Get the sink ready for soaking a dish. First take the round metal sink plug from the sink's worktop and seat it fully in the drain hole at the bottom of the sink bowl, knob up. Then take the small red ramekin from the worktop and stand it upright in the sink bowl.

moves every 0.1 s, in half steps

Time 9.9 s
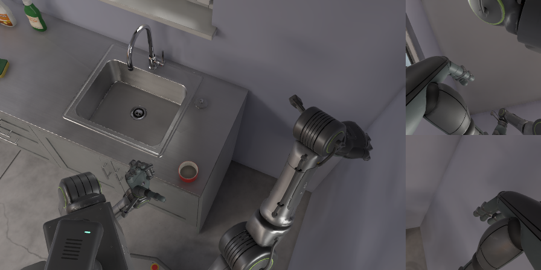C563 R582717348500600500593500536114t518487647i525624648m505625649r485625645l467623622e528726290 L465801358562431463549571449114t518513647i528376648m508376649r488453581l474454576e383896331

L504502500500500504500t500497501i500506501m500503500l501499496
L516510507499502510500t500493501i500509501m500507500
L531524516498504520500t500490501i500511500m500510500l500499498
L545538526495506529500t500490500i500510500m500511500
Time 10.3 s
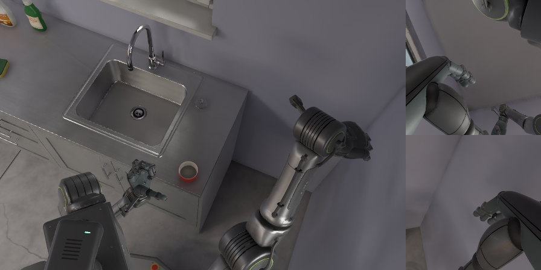C563 R582717348500600500593500536114t518487647i525624648m505625649r485625645l467623622e528726290 L468803359565434463545573449104t518506648i528386649m508382649r489453579l475453571e382896333

L557550535496508538500t500490500i500510500m500511500
L563558541494508544500t500490500i500510500m500511500
L567564543494506546500t500489500i500511500m500510500
L566568546492506547500t500489500i500511500m500510500
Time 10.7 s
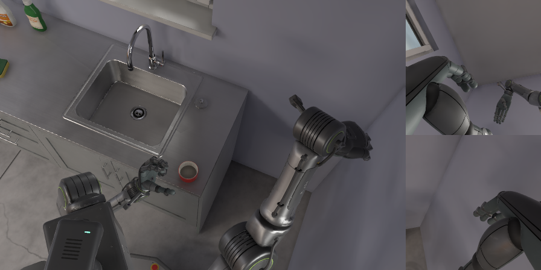C563 R582717348500600500593500536114t518487647i525624648m505625649r485625645l467623622e528726290 L479813366577449461524579444077t518493648i528399649m508396649r489453579l475453571e376895345

L565570547492504547500t500490500i500511500m500511500
L564572550492504547500t500490500i500511500m500511500
L562574553492502547500t500490500i500505500m500511500
L560576554492502547500t500491500i500505500m500505500
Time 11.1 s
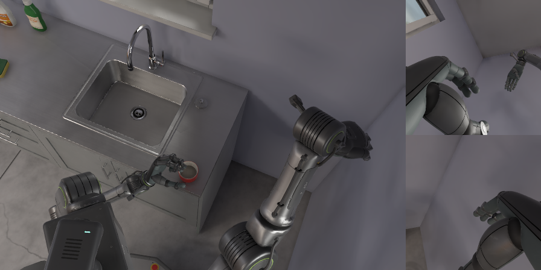C563 R582717348500600500593500536114t518487647i525624648m505625649r485625645l467623622e528726289 L490827375587470461501580440051t518480648i528412649m508410649r489453579l475453571e371892358

L558576558492500547500t500497500m500505500
L555576562492498547500t500497500
L553578566490496549500t500498499i500502499r500499499l500500499
L553578570490494549500t500491498i500505499m500505499r500499497l500500497
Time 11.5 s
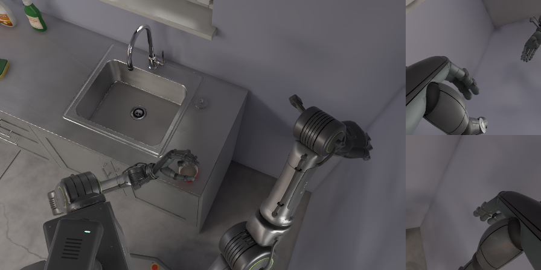C563 R582717348500600500593500536114t518487647i525624648m505625649r485625645l467623622e528726289 L500841386592493461479574436042t518475648i528415649m508415649r489452579l475453571e368889373

L551578574490492549500t499500500i501500500m500501500r499500500l501500500
L547576579492490547500t500501501i500498501m500499500l500500501
L543574584491488546500t500503501
L542572589491484546500
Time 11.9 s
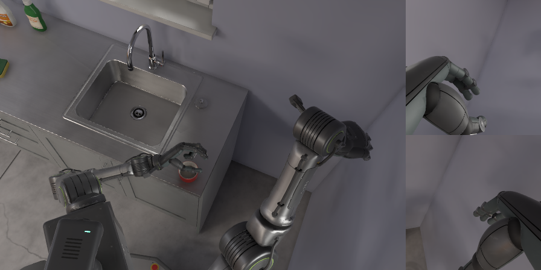C563 R582717348500600500593500536114t518487647i525624648m505625649r485625645l467623622e528726289 L509856400592516465463562431041t518474648i528415649m508415649r488452579l474453571e369884388

L538568594491482546500
L534564599490480544500
L529562607492478543500
L525556612490476541500
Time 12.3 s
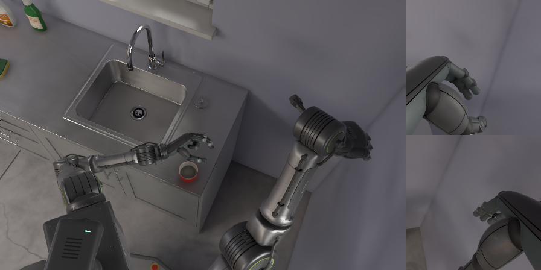C563 R582717348500600500593500536114t518487647i525624648m505625649r485625645l467623622e529726289 L515869418588538473456547423041t518474648i528414650m508415649r488452579l474453571e373878402

L522552614492474540500
L517546617491470539500
L510540619490468537500
L505534622492466536500
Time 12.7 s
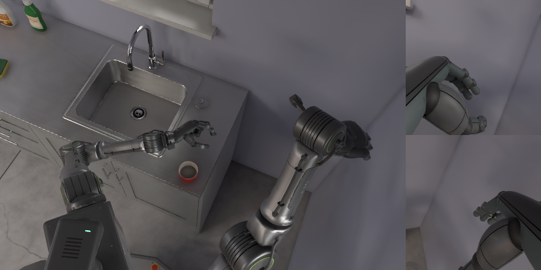C563 R582717348500600500593500536114t518487647i525624648m505625649r485625645l467623622e529726289 L517879438581556483460532414041t518474648i528414650m508415649r488452579l474453571e379872414

L499530623491466534500
L495526624492464533500
L489522622491464531500
L485518620490462530500
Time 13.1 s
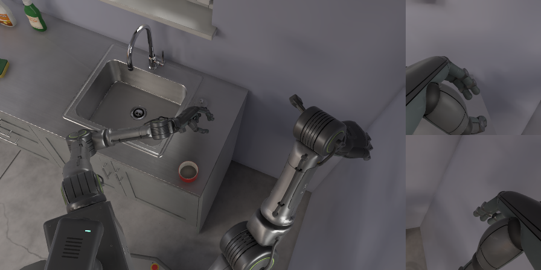C563 R582717348500600500593500536114t518487647i525624648m505625649r485625645l467623622e529726289 L516885460571570494473520406041t518474648i528414650m508415649r488452579l474453571e386866424

L479514617489462528500
L475510615489460528500
L468508612488460526500
L465506607487460525500
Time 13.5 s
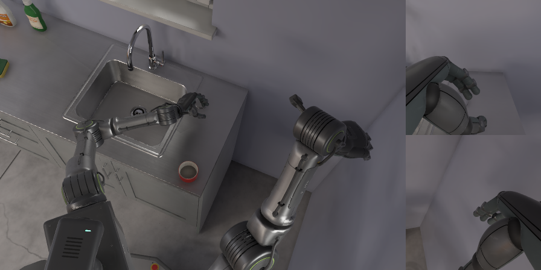C563 R582717348500600500593500536114t518487647i525624648m505625649r485625645l467623622e529726289 L512888481560580504492510401041t518474648i528414650m508415649r488452579l474453571e394859432

L461506600489460524500
L460504591488462522500
L462502575488466519500
L467502556491474515500
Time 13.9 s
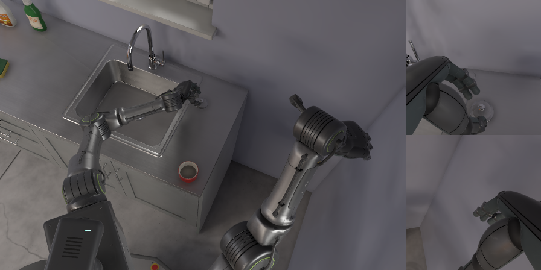C563 R582717348500600500593500536114t518487647i525624648m505625649r485625645l467623622e529726289 L505890496549587508511503401041t518474648i528414650m508415649r488452579l474453571e401854437

L476500534494482509500
hold
L493496504499496503500
hold
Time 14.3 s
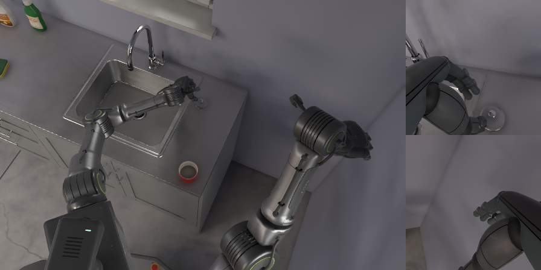C563 R582717348500600500593500536114t518487647i525624648m505625649r485625645l467623622e529726289 L501890503543590509521500402041t518474648i528414650m508415649r488452579l474453571e403852438

L499496498
hold
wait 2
L498496497
L497494495
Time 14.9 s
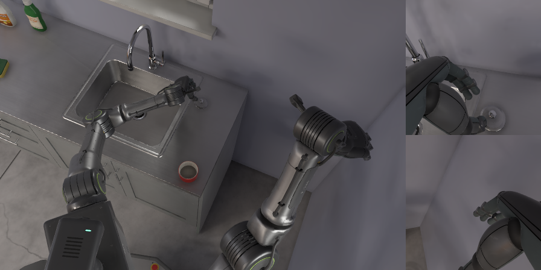C563 R582717348500600500593500536114t518487647i525624648m505625649r485625645l467623622e529726289 L502890503543590509521500402041t518474648i528414650m508415649r488452579l474453571e404852438

hold
hold
hold
L510514501t500498500i500503500m500501500
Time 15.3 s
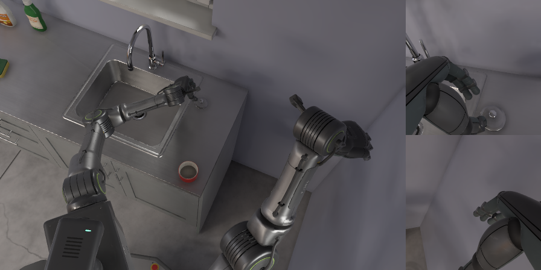C563 R582717348500600500593500536114t518487647i525624648m505625649r485625645l467623622e529726289 L501890503543590509521500402041t518474648i528415650m508415649r488452579l474453571e404852438

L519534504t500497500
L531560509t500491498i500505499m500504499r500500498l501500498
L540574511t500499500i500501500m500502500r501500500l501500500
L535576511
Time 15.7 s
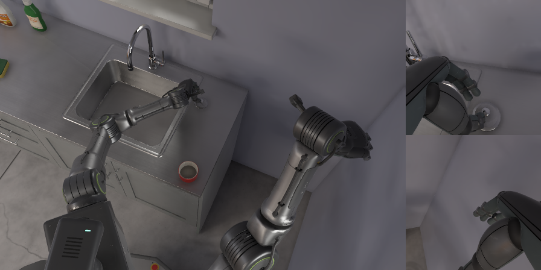C563 R582717348500600500593500536114t518487647i525624648m505625649r485625645l467623622e529726289 L507900505543590509521500402033t518469647i528418649m508418649r488452578l475453570e410858435

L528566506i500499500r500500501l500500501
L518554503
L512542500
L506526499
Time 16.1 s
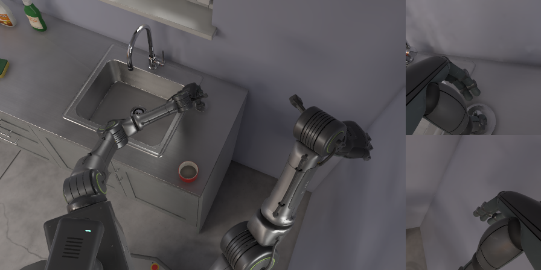C563 R582717348500600500593500536114t518487647i525624648m505625649r485625645l467623622e529726289 L510909505543590509521500402037t520473648i528418649m508418649r488452579l474453571e417863431

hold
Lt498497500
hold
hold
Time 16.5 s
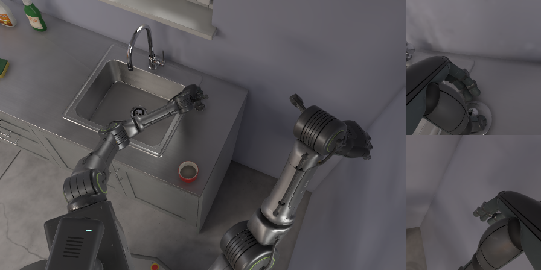C563 R582717349500600500593500536114t518487647i525624648m505625649r485625645l467623622e529726289 L511911506543590509521500402037t518472648i528418649m508418649r488452579l474453571e418864430

Lt499497499
L497492495
L499488494
L497486488
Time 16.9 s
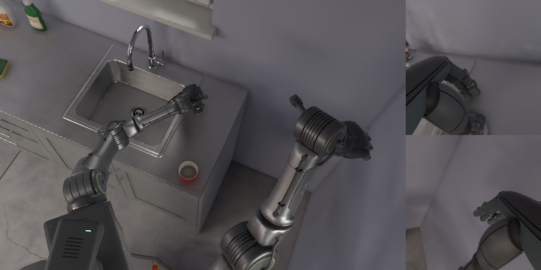C563 R582717348500600500593500536114t518487647i525624648m505625649r485625645l467623622e529726289 L510911506543590509521500402034t517469648i528418649m508418649r488452579l474453571e417864430

L492488479t500501500
L490494476t501501500
L491502482
L495506489
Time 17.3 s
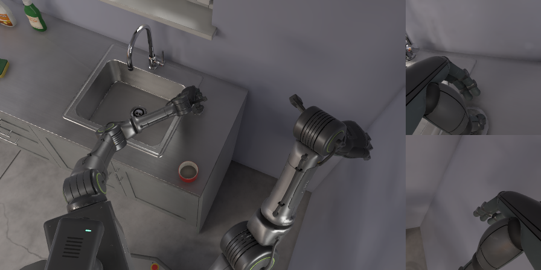C563 R582717348500600500593500536114t518487647i525624648m505625649r485625645l467623622e529726289 L509910503543590509521500402035t518470647i528418649m508418649r488452579l474453571e415865430

hold
hold
L499500498
hold
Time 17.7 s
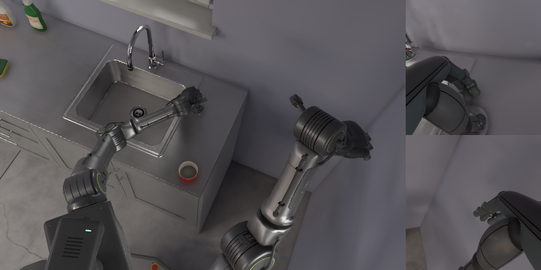C563 R582717348500600500593500536114t518487647i525624648m505625649r485625645l467623622e529726289 L509911503543590509521500402035t518470647i528418649m508418649r488452579l474453571e415865429

hold
L499490487
L499486475
L490484469
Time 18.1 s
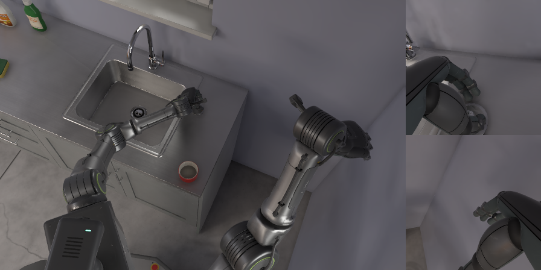C563 R582717348500600500593500536114t518487647i525624648m505625649r485625645l467623622e529726289 L509910500543590509521500402035t518470647i528418649m508418649r488452579l474453571e414865429

L481488469499500498500
L479496478
L482502486
L489506493
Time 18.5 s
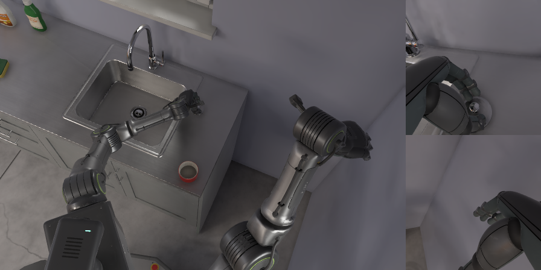C563 R582717348500600500593500536114t518487647i525624648m505625649r485625645l467623622e529726289 L506910497543590509521500402035t518470647i528418649m508418649r488452579l474453571e410866428

L493506497
hold
L498502497
hold
hold
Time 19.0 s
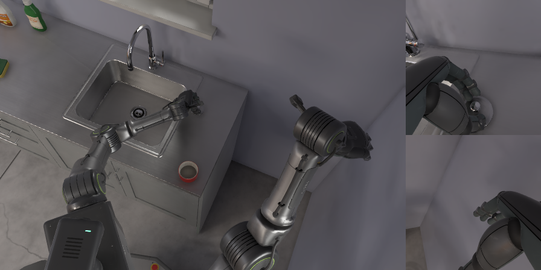C563 R582717348500600500593500536114t518487647i525624648m505625649r485625645l467623622e529726289 L506911497543590509521500402035t518470647i528418649m508418649r488452579l474453571e409866428

Li500501500m500501500
Lt500497500i500505500m500504500
hold
Lt500497500i500505500
Lt500497500i500505500m499505500
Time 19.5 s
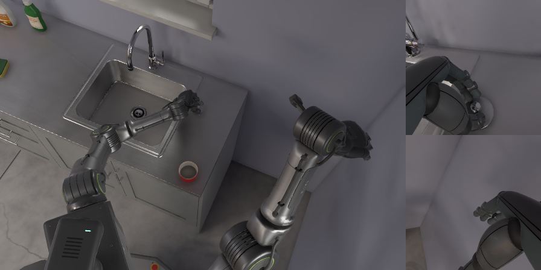C563 R582717348500600500593500536114t518487647i525624648m505625649r485625645l467623622e529726289 L506911497543590509521500402028t518467647i528424649m508419649r488452579l474453571e409866428

Li500505500
Lt500497500i500505500
Lt500497501i500505500m500506500
Li500505500
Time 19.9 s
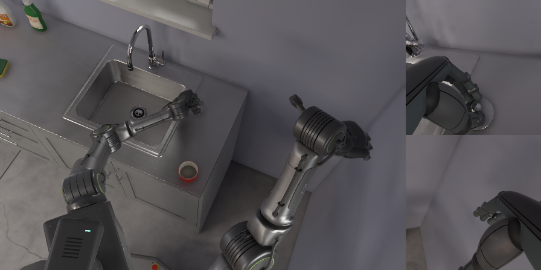C563 R582717348500600500593500536114t518487647i525624648m505625649r485625645l467623622e529726289 L506910497543590510521500402021t518464648i528430649m508421650r488452579l474453571e409866428

Lt500502500i500505500m500506499
Li500505500m499507500
Li500500499m499506500
Lm500506500
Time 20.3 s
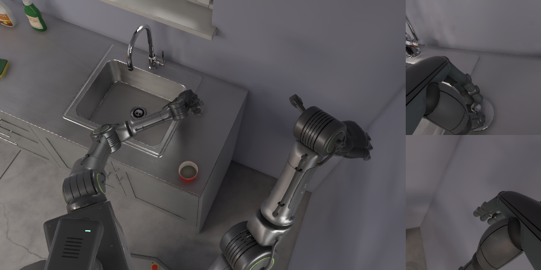C563 R582717348500600500593500536114t518487647i525624648m505625649r485625645l467623622e529726289 L506910498543590510521500402020t518466648i528432649m508425650r488452579l474453571e409866428

Lm500507499
Li500499500m500508499
Li500499500m499507499
Lm499507499
Lm499508498
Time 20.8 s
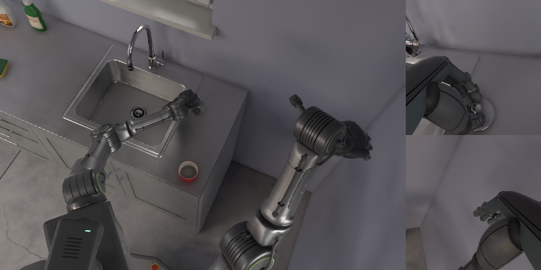C563 R582717348500600500593500536114t518487647i525624648m505625649r485625645l467623622e529726289 L506910497543590510521500402019t518467648i528431649m508430650r488452579l474453571e409866428

Li500499500
Lt500499500m500502499
Lt500491498i499502499m499505497r500500499l500500499
Lt501484496i499506498m499509496r500500496l501500497
Lt502480494i498509497m499512495
Li499507498m499512495r500500496l501499497
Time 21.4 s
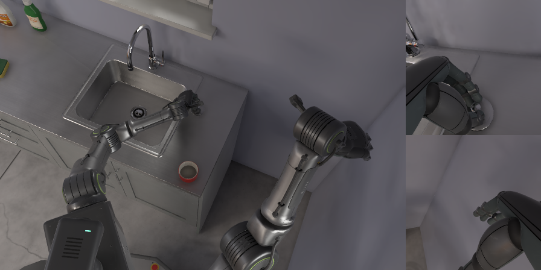C563 R582717348500600500593500536114t518487647i525624648m505625649r485625645l467623622e529726289 L506910497543590509521500402014t518464647i528433648m507431649r488452576l475453569e409866428

Lr500500497l501499497
Lt501482495r500500497l501499497
Lr500499497l500499497
Lr500499497l500500497
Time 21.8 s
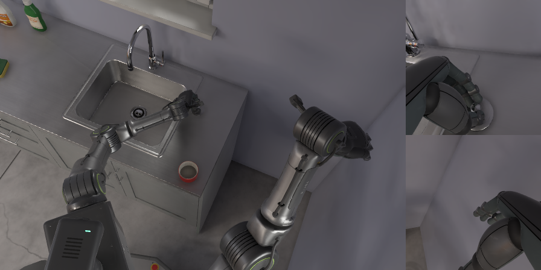C563 R582717348500600500593500536114t518487647i525624648m505625649r485625645l467623622e529726289 L506910497543590509521500402013t518463647i528434648m507432649r488452572l475452565e410866428

hold
L496494498r500499497l500499497
L492478498500498500500
L476460499500496500500
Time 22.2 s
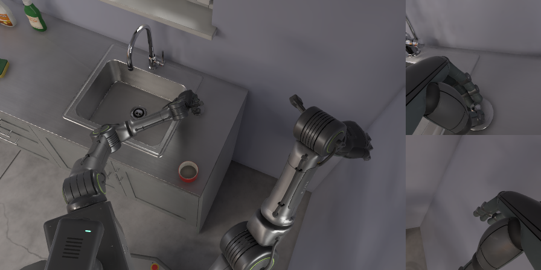C563 R582717348500600500593500536114t518487647i525624648m505625649r485625645l467623622e529726289 L505910497543590509521500402012t518462647i528433648m507432649r489451568l474451561e409866428

L451444500500492500500t500489497i499502499m500509496r499499498l500499499
L422442499500488500500i499503499r499498499
L399448497498484501500
L383462493498480501500t500487496i499504498m500510495r500498499
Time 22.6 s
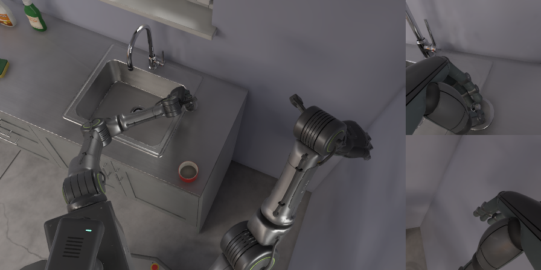C563 R582717348500600500593500536114t518487647i525624648m505625649r485625645l467623622e529726289 L495901497542590512527500404013t519463647i528433648m507432650r488450567l474450561e398859433

L375476489498478501500t500485495i499505498m499511495
L374492487498476501500t500483495i499506498m499512495
L373506485499474503500
L374516487499472503500m500512494
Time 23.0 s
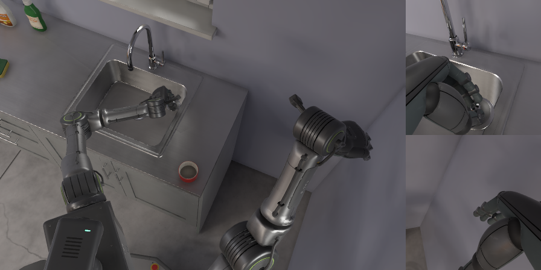C563 R582717348500600500593500536114t518487647i525624648m505625649r485625645l467623622e529726289 L476899496541590517539500408012t519462647i528433648m507432650r488448566l474450560e381849435

L374526487498472504500
L376534490497472502500
L379542491498472501500t499487496i499504499m499511495
L380548493498474501500t499489497i499503499m499510496
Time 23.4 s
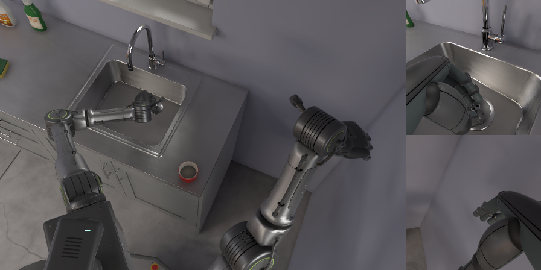C563 R582717348500600500593500536114t518487647i525624648m505625649r485625645l467623622e529726289 L453905494536591523555499416012t519462647i528433648m508432650r488448566l474450560e367843432

L384554495499474503500t499490497m499509496
L386558498499476503500
L390562501499478503500
L396564504499482503500
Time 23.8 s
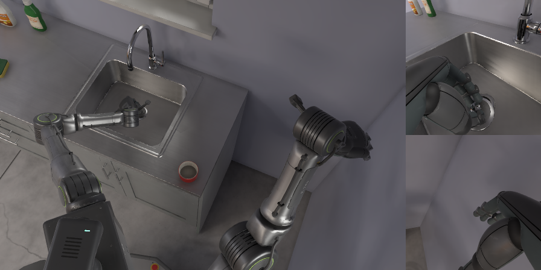C563 R582717348500600500593500536114t518487647i525624648m505625649r485625645l467623622e529726289 L433915494531591527566499425013t518463647i528433648m507432650r488448566l474450560e358842427

L404566505498488501500
L420562505500492500500t499487496m500510495
L439550505t498488497
L462534503t499486496i499504498
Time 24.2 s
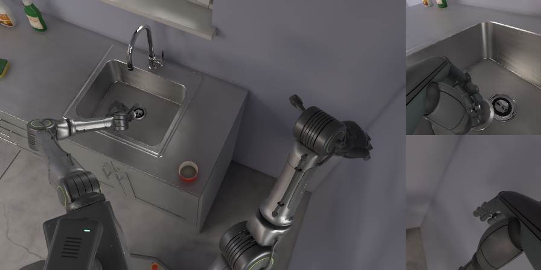C563 R582717348500600500593500536114t518487647i525624648m505625649r485625645l467623622e529726289 L419926496530591528570499429013t518463647i528433648m507432650r488448566l474450560e353844422

L479516501t499484495i499505498m500511495
Lt499489497i500502499m500509496
hold
hold
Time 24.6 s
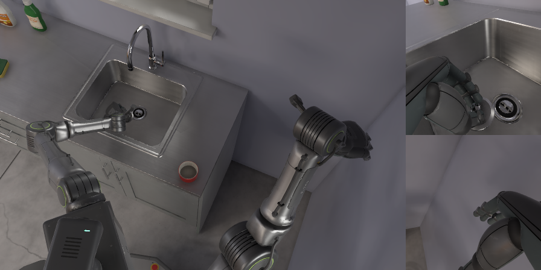C563 R582717348500600500593500536114t518487647i525624648m505625649r485625645l467623622e529726289 L416929496530591529571499429013t518463647i528433648m508432650r488448566l474450560e352845421

hold
L507508512
L518518529
L529532550501500502500
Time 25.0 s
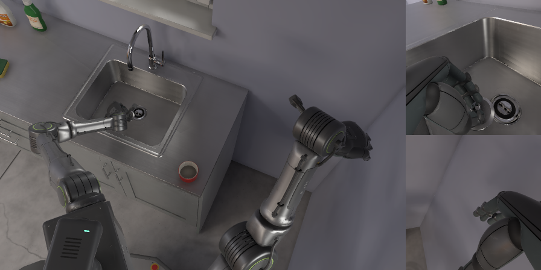C563 R582717348500600500593500536114t518487647i525624648m505625649r485625645l467623622e529726289 L418931499530591528571499429013t518463647i528433648m508432650r488448566l474450560e354847421

L536540562t499488496i499503499m499510495
L539548570t499486496i499504499m499511495
L540552567t499484495i499505498m499512494
L533560557t499483495
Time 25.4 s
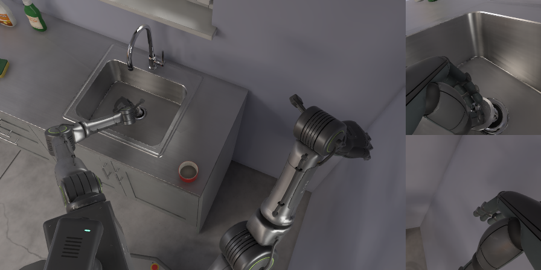C563 R582717349500600500593500536114t518487647i525624648m505625649r485625645l467623622e529726289 L424940511529591528570500429012t518463647i528434647m508432650r488448566l474450560e367856423

L525564543
L515560524t500483495
L507548512
L501528502
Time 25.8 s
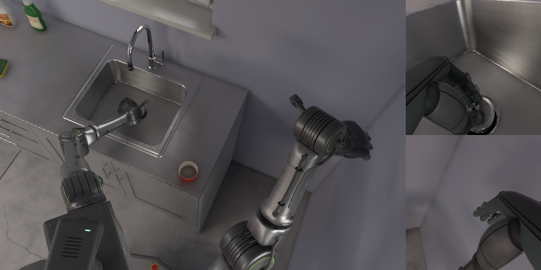C563 R582717348500600500593500536114t518487647i525624648m505625649r485625645l467623622e529726289 L427949516529591528571500429012t518463647i528434647m508432650r488448566l474450560e379864422

L499512498501500502500
L498500497t499486496i499503499m499511495
Lt499489497i499501500m499510495
hold
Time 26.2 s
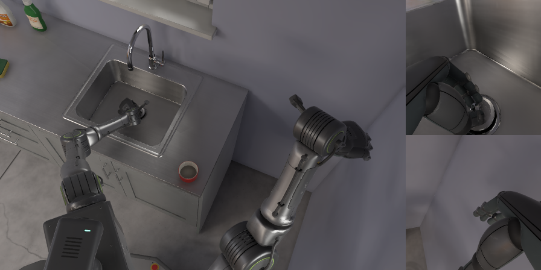C563 R582717348500600500593500536114t518487647i525624648m505625649r485625645l467623622e529726289 L427951516528592529570500429013t518463647i528433648m508432650r488448566l474450560e380865421

Li499502499
L499498498t499489497
L497504499
L496508500
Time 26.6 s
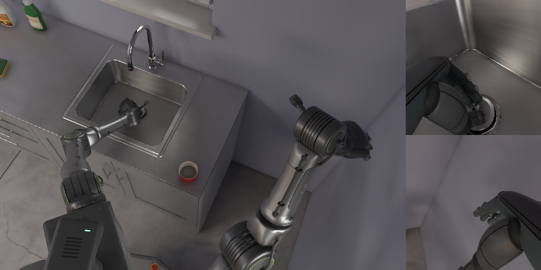C563 R582717348500600500593500536114t518487647i525624648m505625649r485625645l467623622e529726289 L427952516528592529571500429013t518463647i527433647m508432650r488448566l474450560e380866421

L497512499
L498516497
L497522492
L495530489t499487496i500503499
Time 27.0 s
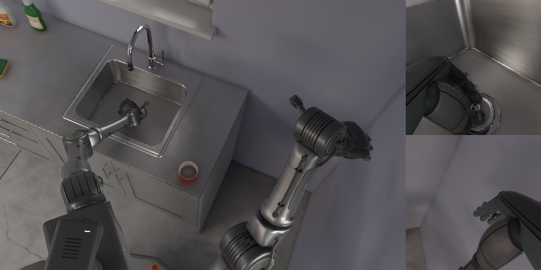C563 R582717348500600500593500536114t518487647i525624648m505625649r485625645l467623622e529726289 L427953516528591529570501429013t518464648i527433647m508433648r488448566l474450560e382867421

L496536486t499484495i499504499
L495540484t501481494i499505498
Lm499510497
L494532487
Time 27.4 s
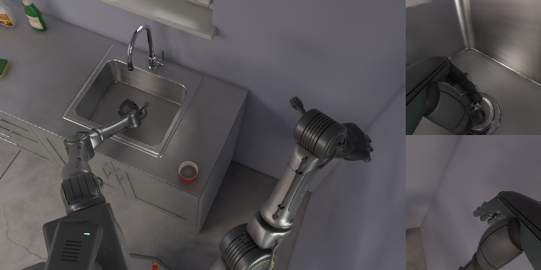C563 R582717347500600500593500536114t518487647i525624648m505625649r485625645l467623622e529726289 L427954516528591530570503428012t520463647i527433647m509432647r488448566l474450560e384868421

L495520492
L496514493
L496512493
hold
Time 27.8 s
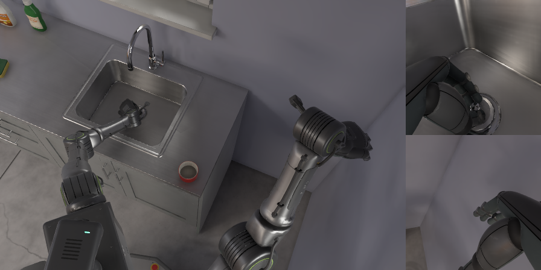C563 R582717348500600500593500536114t518487647i525624648m505625649r485625645l467623622e528726290 L427954516528592529570502429012t520463647i527434647m508432647r488448566l474450560e383867421

hold
hold
hold
L495512492t500486496i499504499m499508498
L495508492t500495499i500501500m500503500
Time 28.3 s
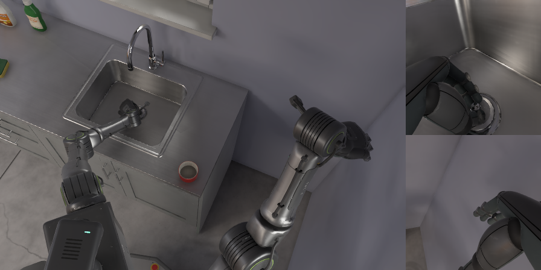C563 R582717348500600500593500536114t518487647i525624648m505625649r485625645l467623622e529726289 L427954516528591529570502429012t520463647i527434647m508432647r488448566l474450560e383867421

L495506492t500501500i500499500m500499500
L496504493
L496500493t500501500m500499500
L495494492i500499500m500498501
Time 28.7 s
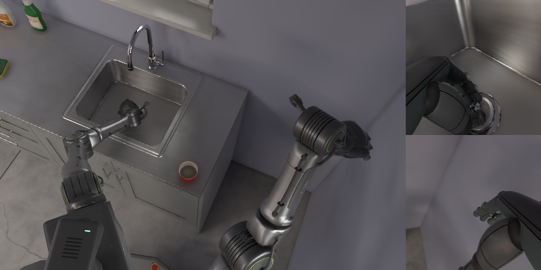C563 R582717348500600500593500536114t518487647i525624648m505625649r485625645l467623622e529726289 L427954516528591529570501429015t520465648i528432648m509432647r488448566l474450560e382867421

L495478492t500503500i500497500m500496501
L495458489t499507500i500490500m500489501r500502503l501502502
L503432482t499509500i500484500m499486501r500501504l500501504
L510416470t499511500i500484501m499486501r500502508l501502507
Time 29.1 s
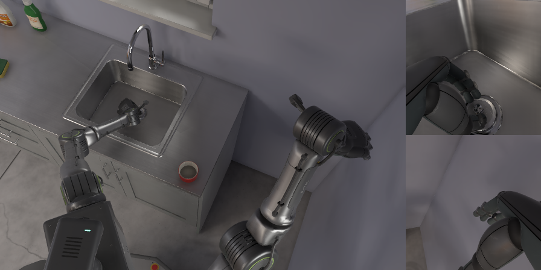C563 R582717348500600500593500536114t518487647i525624648m505625649r485625645l467623622e529726289 L426948515528592529571501429032t519471648i528422648m508421648r488450569l474452562e377864422

L521406451501506497500t499511500i500487501m499488501r500502506
L532402435501512494500t499511500i500489501m500489500r500500504l500500504
L541404418503522489500t500511500i501489500m500489500r500500502l500500502
L544410409507530484500t500511500i501489500m500489500r500500502l500500502
